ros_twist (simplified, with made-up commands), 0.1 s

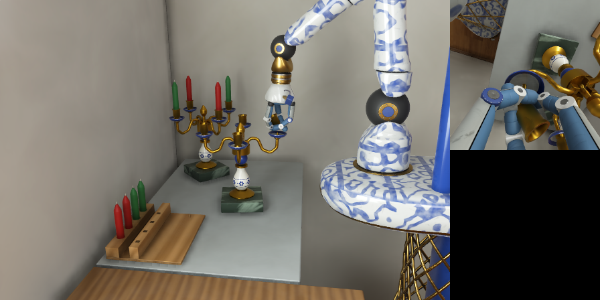R 363 -74 1054, 5 -1 -100, 99 -15 5, 18, tips 0 10 133, -11 17 137, -5 -21 134. Base. Camera 258 1178 1395, 21 -93 -30, -98 -21 -3

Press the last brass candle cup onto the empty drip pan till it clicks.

twist: {linear: {x: 0.000, y: 0.000, z: 0.000}, angular: {x: 0.00, y: 0.00, z: 0.00}}
gripper: {position: 0.049}
thumb: {thumb_x: 0.000, thumb_y: 0.017, thumb_z: -0.011}
index: {index_x: -0.016, index_y: -0.017, index_z: -0.014}
middle: {middle_x: 0.013, middle_y: -0.012, middle_z: -0.016}
cmd_vel: {linear: {x: 0.000, y: 0.000}, angular: {z: 0.00}}
